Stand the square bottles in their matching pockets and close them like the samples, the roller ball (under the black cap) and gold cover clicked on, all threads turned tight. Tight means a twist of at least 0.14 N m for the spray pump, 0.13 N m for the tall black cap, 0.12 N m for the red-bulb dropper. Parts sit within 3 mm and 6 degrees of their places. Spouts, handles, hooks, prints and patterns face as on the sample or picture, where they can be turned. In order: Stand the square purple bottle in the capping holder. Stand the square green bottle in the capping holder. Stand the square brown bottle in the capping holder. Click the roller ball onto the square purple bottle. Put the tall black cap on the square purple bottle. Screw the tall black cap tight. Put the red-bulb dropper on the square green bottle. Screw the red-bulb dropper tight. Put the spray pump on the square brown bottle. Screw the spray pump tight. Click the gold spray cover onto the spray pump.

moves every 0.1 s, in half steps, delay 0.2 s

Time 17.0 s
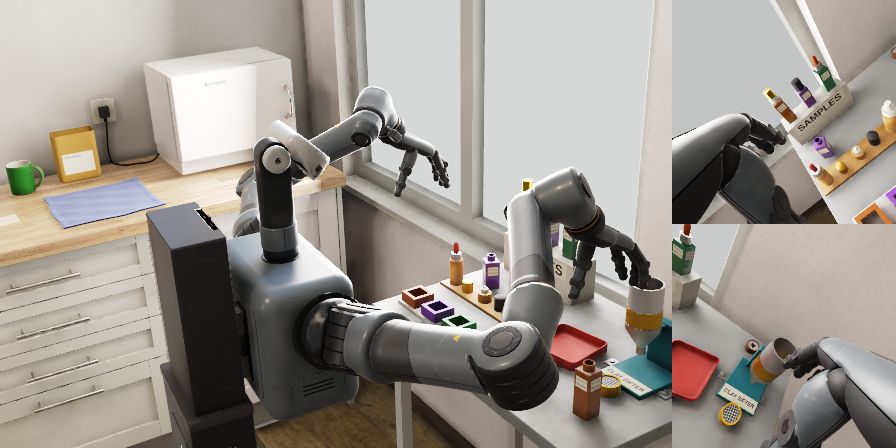C522 R608663563500600499591500541096t517487622i529606624m506607625r482607621e551643472 L540654675500600500409500458096t517513622i529394623m506393625r482393621e447657694

hold
R500498500 L500498500
R500492500e500492500 L500492500e500492500
R500482500e500482500 L500482500e500482500
R500474500e500472500 L500474500e500474500
R498466500e500466500 L498468500e500466500
R498460500e500460500 L500460500e500460500
R500454500e500458500 L500452500e502454500
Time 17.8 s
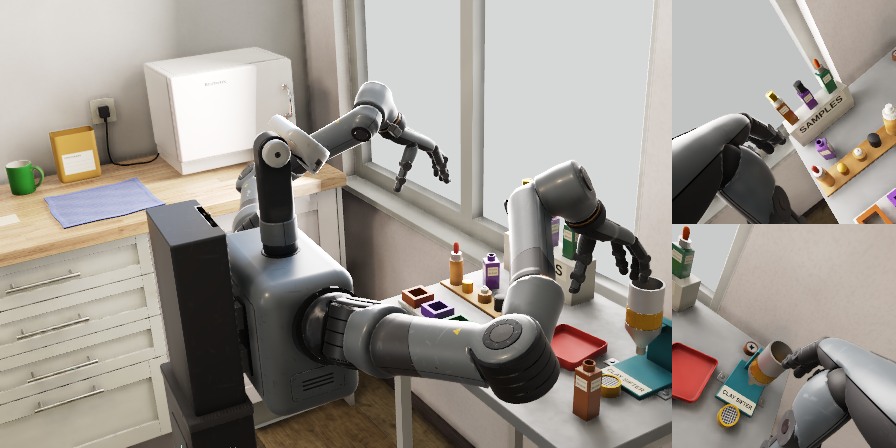C522 R608658563500600499591500541096t517487622i529606624m506607625r482607621e551638472 L540648675500600500409500458096t517513622i529394623m506393625r482393621e447652694

R500450498e502458502 L500448498e504454500
R500452498e502458502 L500452498e502456500
R500454500e500456500 L500456500e500456500
R500456500e500456500 L500458500e500458500
R500454500e500456500 L500454500e500456500
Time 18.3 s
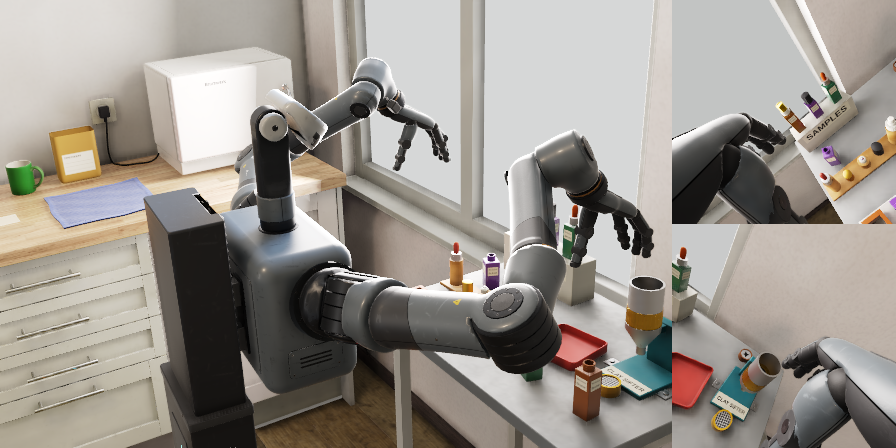C522 R608646562500600499591501541096t517487622i529606624m506607625r482607621e551626473 L540636675500600500409500458096t517513622i529394623m506393625r482393621e448639694

R500458500e500458500 L498458500e498458500
R500460500e500458500 L498460500e498460500
R500456500e500456500 L500458500e500458500
R500454500e500456500 L500456500e502456500
R500458500e500456500 L500458500e500456500
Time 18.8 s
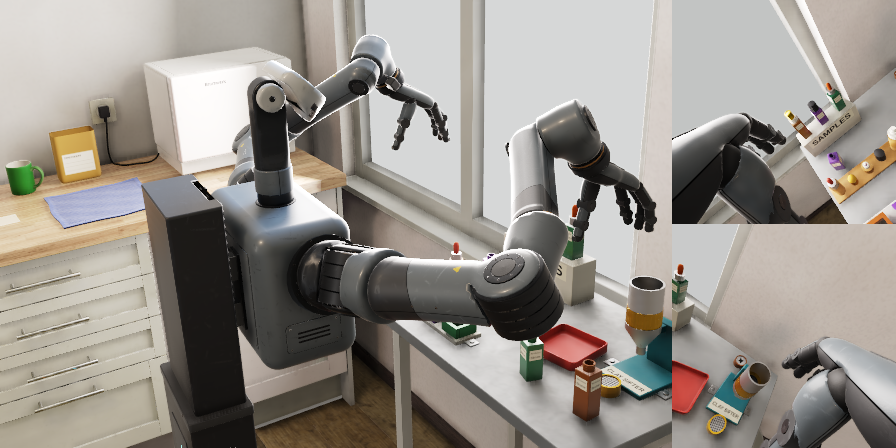C522 R608634562500600499591500541096t517487622i529606624m506607625r482607621e552614473 L540624675500600500409500458096t517513622i529394623m506393625r482393621e448627694

R498458500e500456500 L500458500e500456500
R498456500e500454500 L500456500e500456500
R500456500e500454500 L500454500e500456500
R500452500e500454500 L500452500e500454500
R500454500e500456500 L500454500e500454500
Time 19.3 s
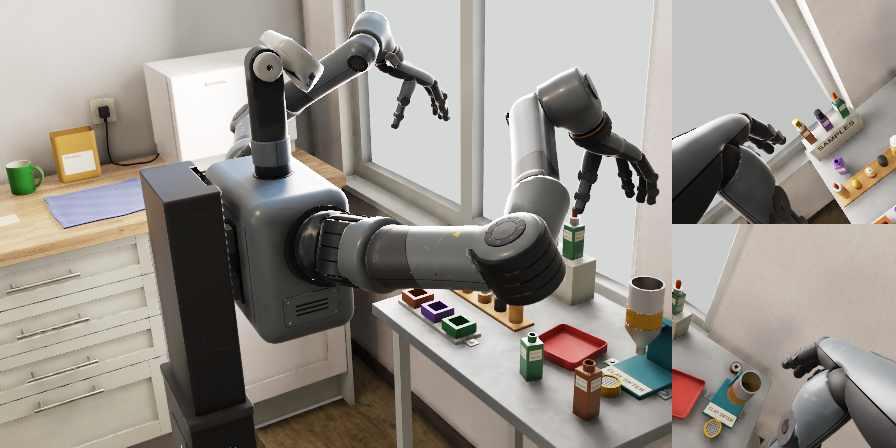C522 R608622563500600499591500541096t517487622i529606624m506607625r482607621e551602473 L540612675500600500409500458096t517513622i529394623m506393625r482393621e448615694

R500456500e500456500 L500456500e500456500
R500458500e500456500 L500458500e498458500
R500456500e500456500 L500458500e498456500
R500456500e500456500 L498456500e500456500
R500456500e500456500 L498454498e500456500
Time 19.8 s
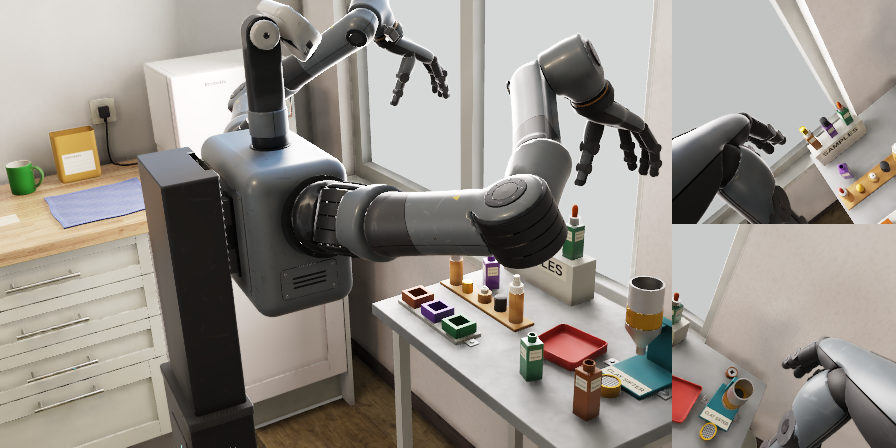C522 R608610563500600499591500541096t517487622i529606624m506607625r482607621e552589473 L540600675500600500409500458096t517513622i529394623m506393625r482393621e448603694

R500456500e500456500 L500456498e500456500
R500456500e500456500 L500458500e500456500
R500458500e498456500 L500458500e498456500
R498464500e500464500 L500462500e500462500
R498468500e498464498 L500468500e498466500
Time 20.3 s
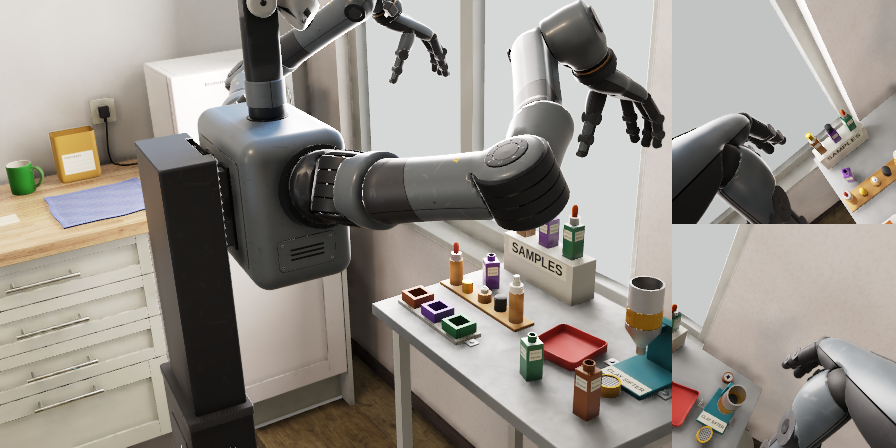C522 R608596563500600499591500541096t517487622i529606624m506607625r482607621e551577473 L540587675500600500409500458096t517513622i529394623m506393625r482393621e448591694

R500478500e498466496 L500478500e496472500
R500486498e498480498 L500486500e496484502
R500496500 L500494500
hold
hold
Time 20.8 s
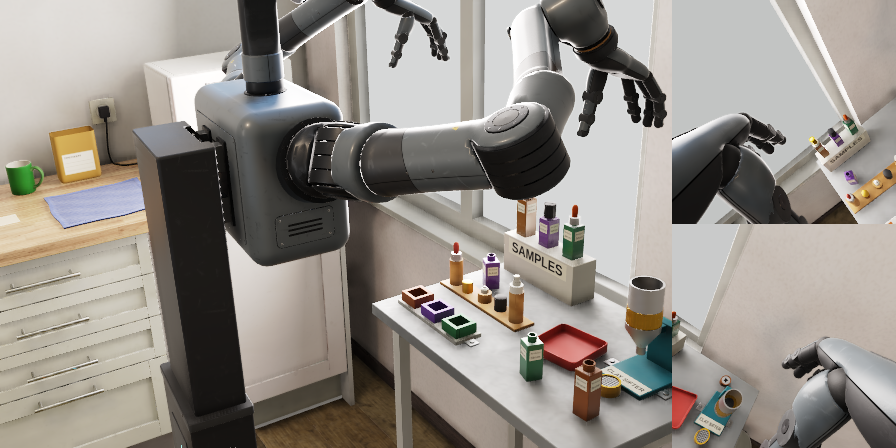C522 R608591562500600499591500541096t517487622i529606623m506607625r482607621e551571472 L540582675500600500409500458096t517513622i529394623m506393625r482393621e447585694

hold
hold
B500500501
B501500509
B502500522
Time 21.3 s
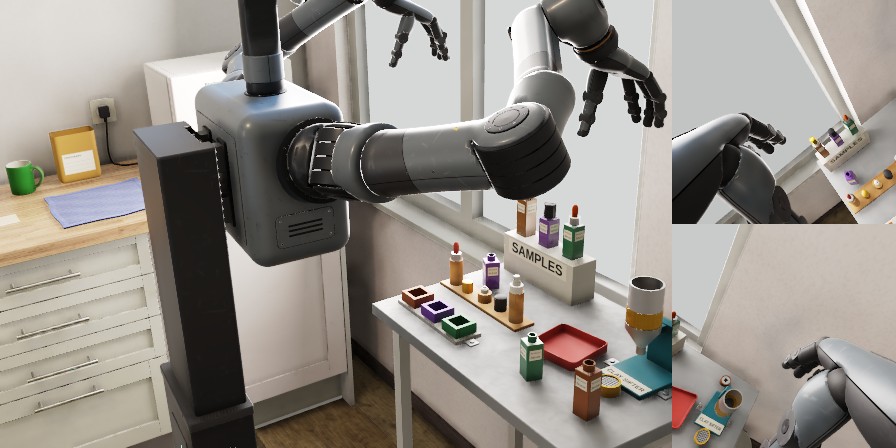C522 R608591563500600499591500541096t517487622i529606623m506607625r482607621e551571472 L540582675500600500409500458096t517513622i529394623m506393625r482393621e447585694

B504500538
R500500506 L498500506 B505500551
R498498508 B506500561
L496502506 B506500568
R498498502 L496500502 B507501572
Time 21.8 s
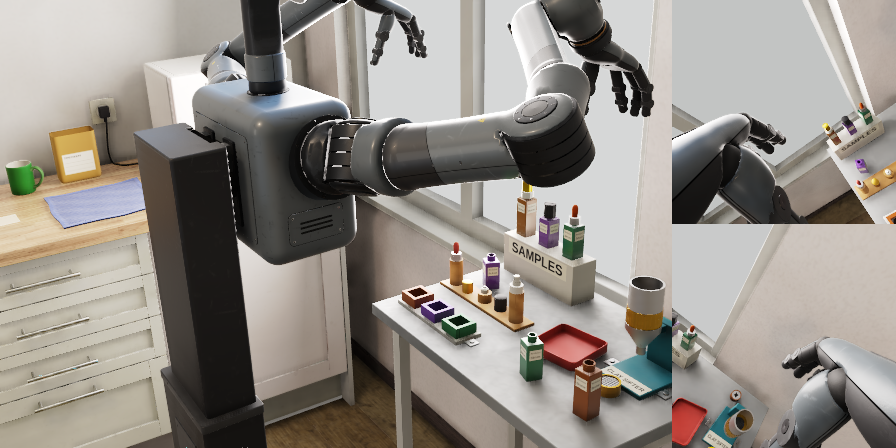C522 R608591590500600499583500556096t517487622i529606623m506607625r482607621e566571488 L521582689500600500418500443096t517513622i529394623m506393625r482393621e430585692

B507501574
B507501572
B507501566
B506500557
B504500546
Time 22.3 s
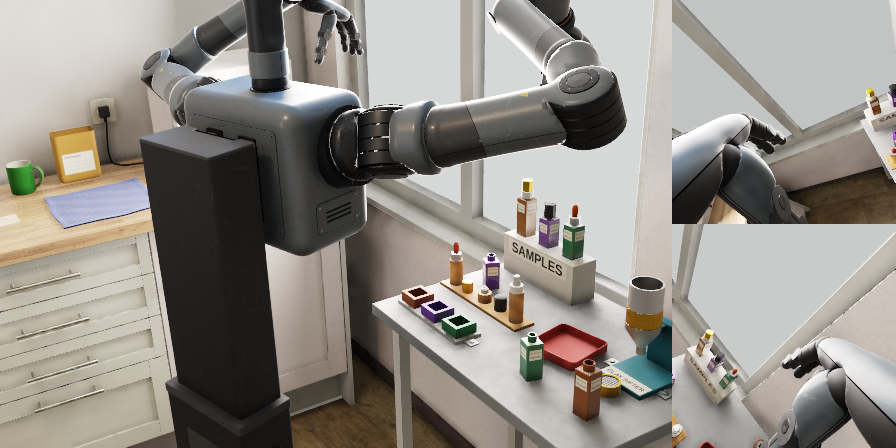C522 R600591628500600499566500575096t517487622i529606623m506607625r482607621e585571522 L491582703500600500434500425096t517513622i529394623m506393625r482393621e399585682

B503500534
L502498494 B502500521
R502500494
R504500494 L506498498
L504498498
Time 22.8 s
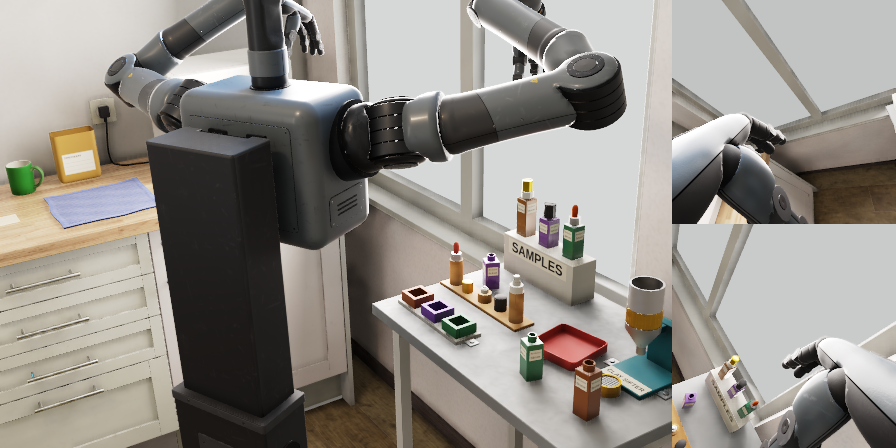C522 R592591644501600499557500582096t517487622i529606623m506607625r482607621e590571538 L476582706501600500443500418096t517513622i529394623m506393625r482393621e387585675

hold
hold
hold
hold
Rr500497501
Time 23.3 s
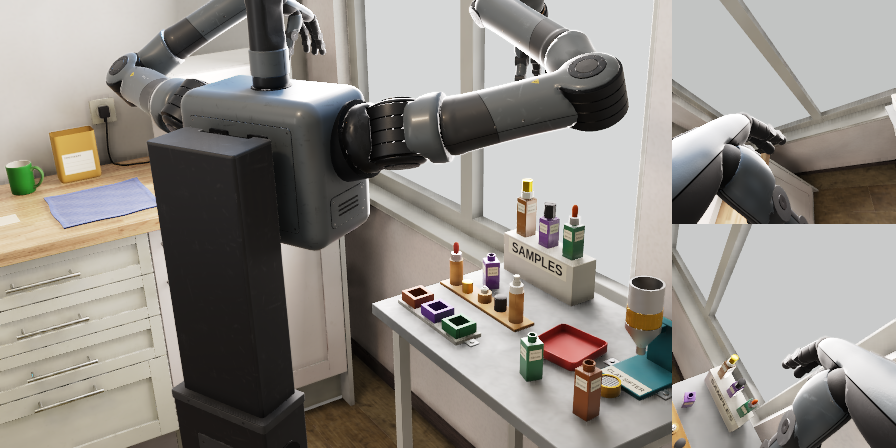C522 R593591643500600499558500582096t517487622i529606623m506607625r482607621e590571536 L477582706500600500443500418096t517513622i529394623m506393625r482393621e388585675

Rr502477499
Rr505443481
Rr504440456
Rr502462451
hold
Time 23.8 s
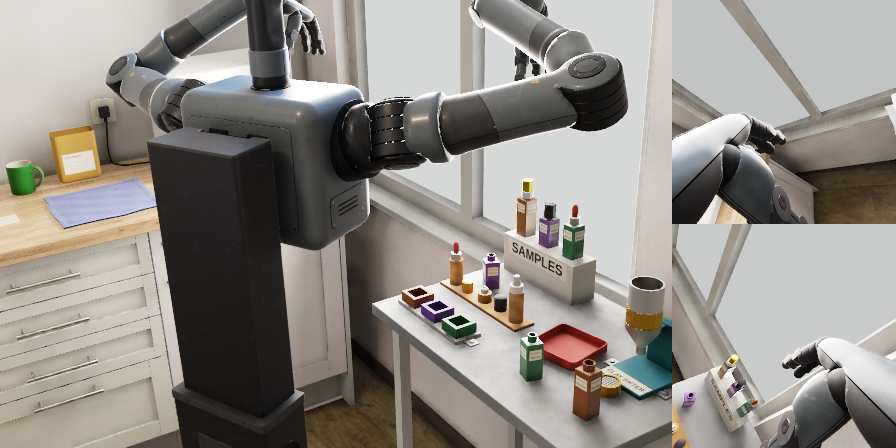C522 R593591643500600499558500582096t517487622i529606623m506607625r487551602e590571537 L477582706500600500443500418096t517513622i529394623m506393625r482393621e388585675

Rr500498488
Rr500500494
R500506502500498500500t500504501i500497501m500496500
R496524510500494500500t500509502i499491501m500491500
R492546520500490500500t500511501i499489501m500488500
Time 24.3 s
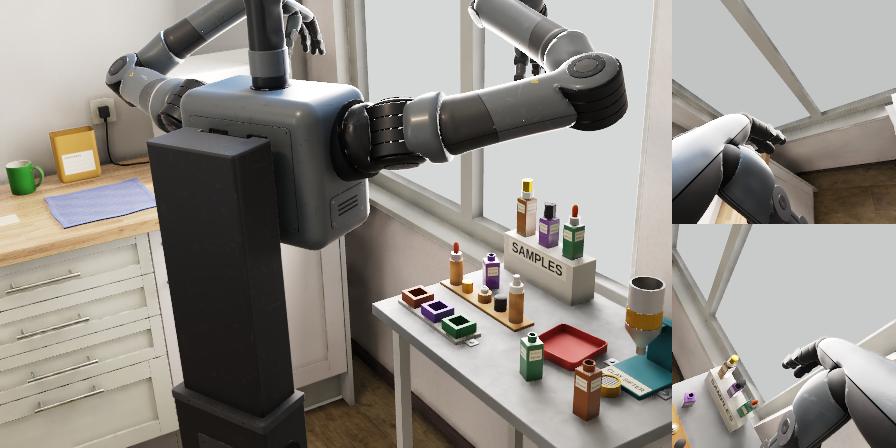C522 R593592643500600499557500582096t517489623i529604624m506605625r487540567e590571537 L477582706500600500443500418096t517513622i529394623m506393625r482393621e388585675

R491568532500486500500t500512501i499488500m500488500
R489586540500482500500t500512500i499489500m500488500
R489594542502480500500t500506500i500499500m500497500
R487598544502478500500t500513500i500494500m500494499r500500498
R487598544502478500500t500502500i500497500m500497500r500500499
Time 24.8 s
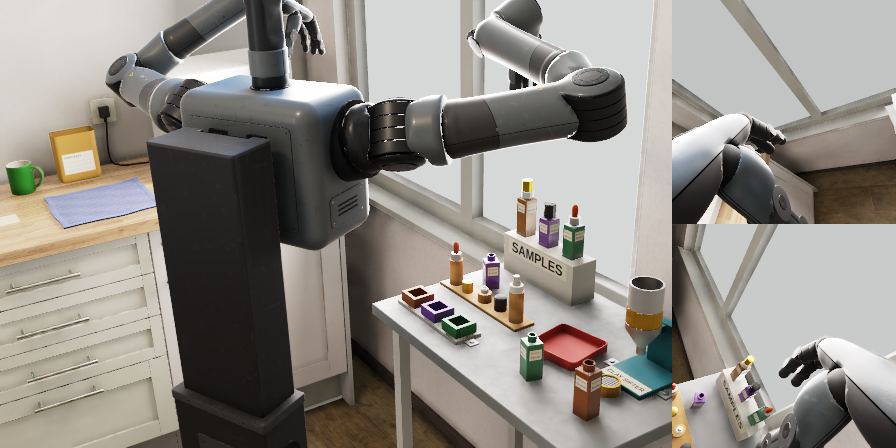C522 R590614653500600499543500590068t517505624i527590625m506590625r487540567e592579541 L477582706500600500443500418096t517513622i529394623m506393625r482393621e388585675

R487600544502478500500t500503500m500495500r500500501e507544530
R487598544502478500500t500506500i500497500m500496500r500500501
R487598544502478500500t501521498i499491500m500490499r500500498
R487598544502480500500t500499500i500498500m500499500r500500499
R487598542502480498500r500500501
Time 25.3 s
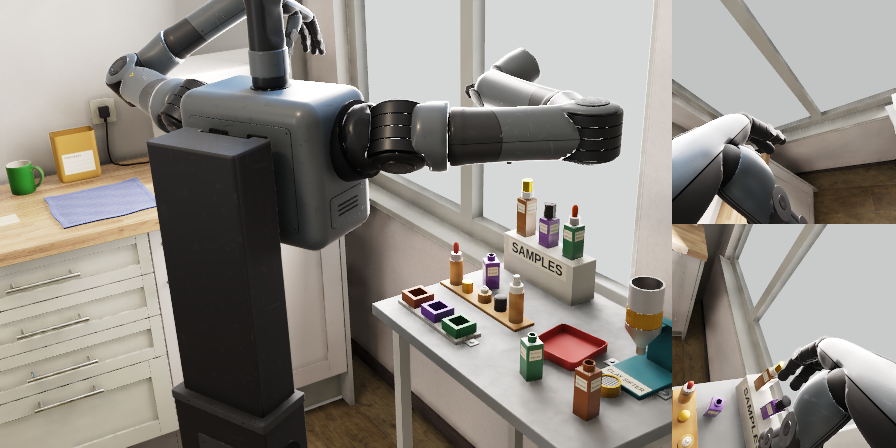C522 R587638664500600500525500597049t517517624i527583625m506582624r487540566e594592551 L477582706500600500443500418096t517513622i529394623m506393625r482393621e388585675

R487598544502478498500
R487598544500478500500r500500501
R487598542500480500500
R489600538502482500500e483542544
R491602534502484500500
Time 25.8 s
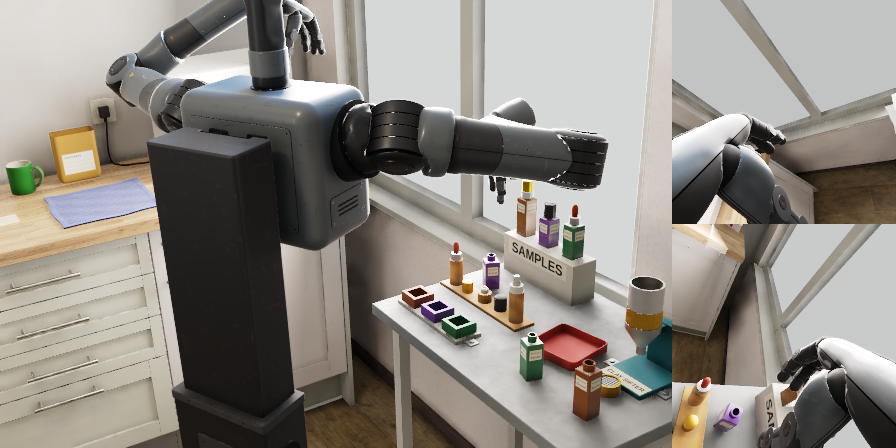C522 R583668677501600500503500600057t517510624i527583625m506583624r487540567e591607563 L477582706500600500443500418096t517513622i529394623m506393625r482393621e388585675

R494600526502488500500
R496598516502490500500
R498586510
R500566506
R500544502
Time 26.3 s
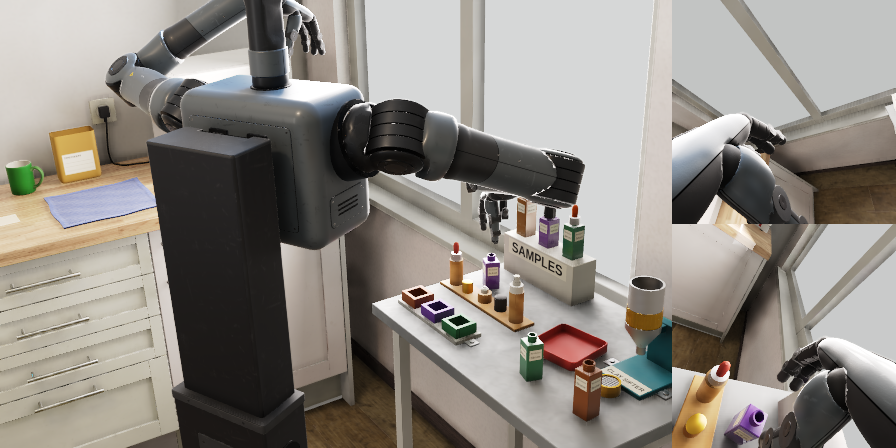C522 R581694682500600500494500600057t517510624i527583625m506583624r487540567e585618572 L477582706500600500443500418096t517513622i529394623m506393625r482393621e388585675

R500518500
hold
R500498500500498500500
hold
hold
